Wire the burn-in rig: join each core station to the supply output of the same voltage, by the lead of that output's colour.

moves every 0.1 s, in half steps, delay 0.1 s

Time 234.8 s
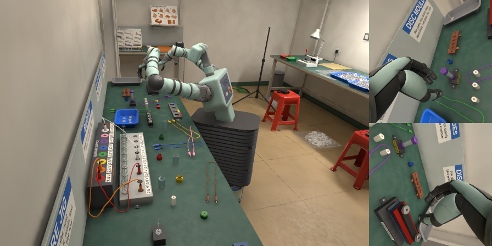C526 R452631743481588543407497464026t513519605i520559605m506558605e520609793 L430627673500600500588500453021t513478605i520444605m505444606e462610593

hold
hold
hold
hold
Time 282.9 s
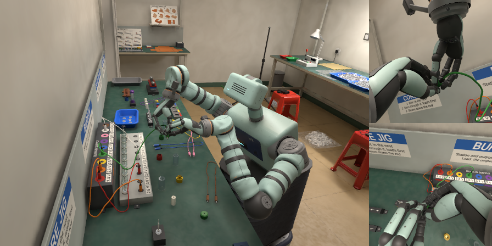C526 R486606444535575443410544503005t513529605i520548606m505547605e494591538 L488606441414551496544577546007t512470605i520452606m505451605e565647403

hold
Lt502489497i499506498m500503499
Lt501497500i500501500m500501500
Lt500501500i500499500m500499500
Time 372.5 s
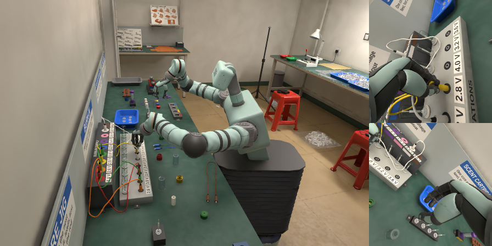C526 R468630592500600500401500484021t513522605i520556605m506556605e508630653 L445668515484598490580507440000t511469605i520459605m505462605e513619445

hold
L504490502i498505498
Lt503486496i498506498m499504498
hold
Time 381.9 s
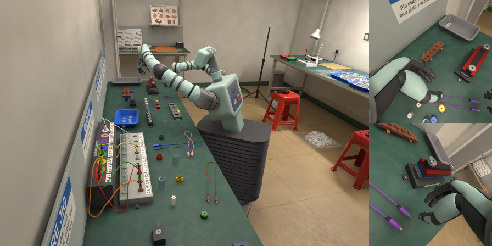C526 R469665742503600502432500573021t513522605i520556605m506556605e545622769 L431626707548576544588456481030t513482605i520439606m505440605e467600619

hold
hold
hold
R499506496
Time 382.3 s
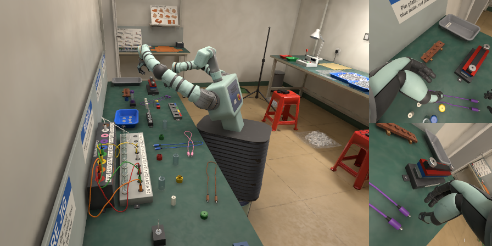C526 R469665742503600502432500573021t513522605i520556605m506556605e545622769 L431626707548576544588456481030t513482605i520439606m505440605e467600618

R495518491500500502500
R493536489498498504500
R491550489498498504500
R495554493
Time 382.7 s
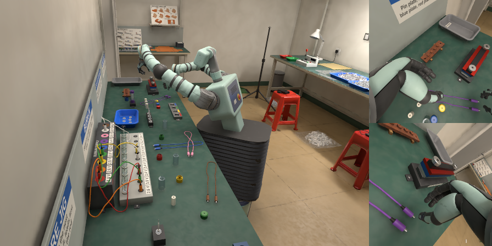C526 R467671741501600501431500573021t513522605i520556605m506556605e543627769 L431626707548576544588456481030t513482605i520439606m505440605e467600618

R499550496500500502500
R501538496
R502526498 L504498497
R502516498
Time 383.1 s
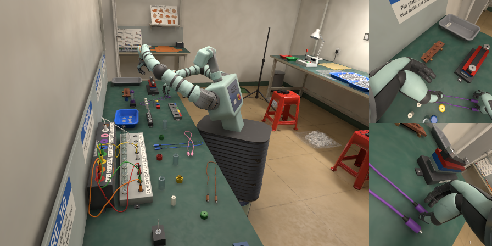C526 R467682740500600501431500573021t513522605i520556605m506556605e543632769 L431626707548576544588456481030t513482605i520439606m505440605e467600618

R502510498
hold
hold
hold
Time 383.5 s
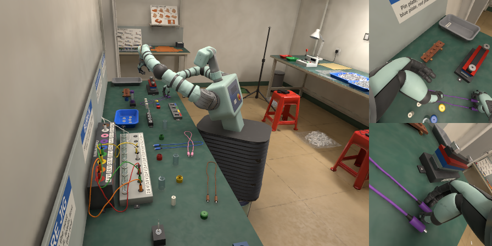C526 R467683740500600501431500573020t513523605i520556605m506556605e543633769 L431626706548576544588456481030t513482605i520439606m505440605e467600618

hold
Rt500503500i500498500m500497500
Rt500505500i500495500m500495500
Rm500495500
R500500500t500506500i500495500m500495500
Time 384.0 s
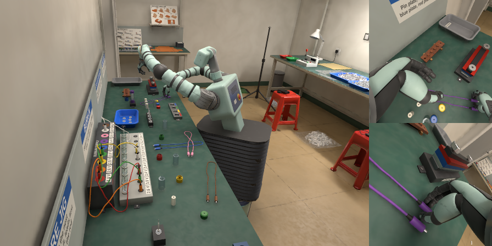C526 R467683740500600500431500573016t512524605i520553605m506553605e543633769 L431626706548576544588456481030t513482605i520439606m505440605e467600618

Rt500507499i500495500m500495500
Rt501508499i500495500m500495500
Rt501508499i500495500m500495500
Rt501506498i500498499m500498499
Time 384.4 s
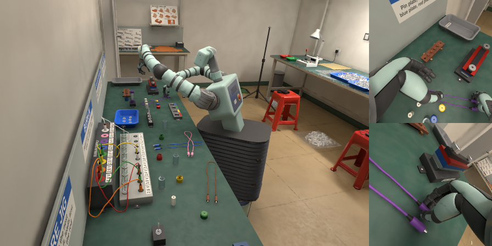C526 R467683740500600500431500573009t512526605i520548606m506548606e543633769 L431626706548576544588456481030t513482605i520439606m505440605e467600618

Rt501512496i499496498m499496497
Rt502518494i498494497m499493496
Rt502519493i498493497
Rm499492496
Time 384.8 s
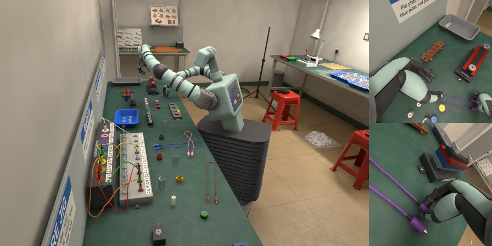C526 R467683740500600500431500573007t512527605i520548605m505547605e543633769 L431626706548576544588456481030t513482605i520439606m505440605e467600618

R502498500i499492497
R502486500 L502500500
R502470498t502517494m500492496 L503502504
R502444498 L509506509
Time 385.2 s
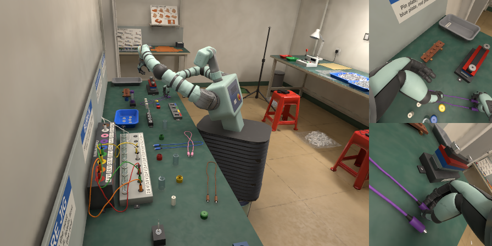C526 R467682740500600501431500573007t512528604i520548605m505547605e543631769 L431626707548576544588456481030t513482605i520439606m505440605e467601619

R501426496501498504500 L511510511
R493422491504498513500 L510514513
R486432486507498525500 L510516515
R478446479509496539500 L510516515
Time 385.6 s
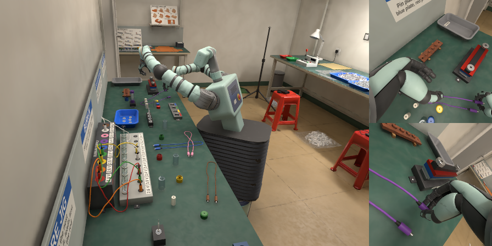C526 R465667739493600503431493572007t512528604i520548605m505547605e544625769 L433629710548576544588456481030t513482605i520439606m505440605e467602621

R471456474512494550500 L510514515
R467462472515494556500 L510514515
R465464471515494558500 L510516515
R465466471515494558500 L510516515
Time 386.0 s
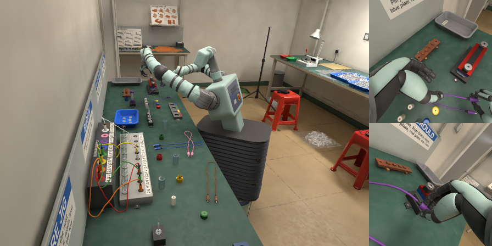C526 R457658735456589511437461567007t512528604i520548605m505547605e543629768 L435633715548576544588456481030t513482605i520439606m505440605e467604624

R465468471515494558500 L512514516
R467470472515494556500e477538487 L510514515
R469472474514494552500 L508512513
R476478479511494540500 L507508509
